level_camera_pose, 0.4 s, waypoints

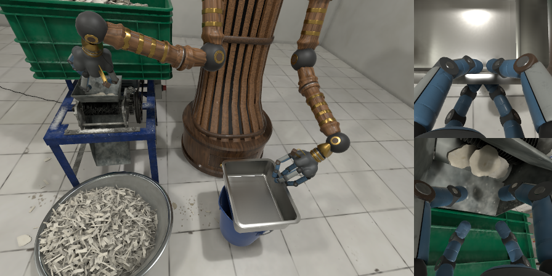R -411 433 774, -37 81 46, -91 -42 0, 72, tips 0 -46 179, 45 0 179, 0 45 179, -45 0 179. L 405 739 563, -59 80 -8, -66 -42 62, 16, tips 0 21 178, 16 2 178, -2 -15 178, -15 -3 178. Camera 1088, 7 68 73, 99 -10 0
R397608444463581546409458500072t500500500i500500500m500500500r500500500 L601685391441580492434458562016t500500500i500500500m500500500r500500500

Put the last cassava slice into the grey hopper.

R398604443i501500500 L601685391441580492434457562016t500501500i499500500m500501500r501500500
